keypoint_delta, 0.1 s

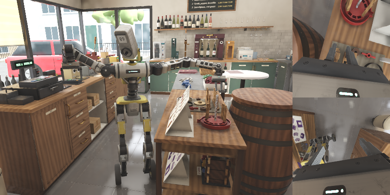R -526 270 1417, 0 100 0, -98 0 -18, 110. L 621 442 1715, -8 85 -52, -99 0 15, 31. Base. Camera 645, -1 28 96, 100 2 0

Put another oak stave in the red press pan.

R500500499 L508526524493502506493502500 B500500500
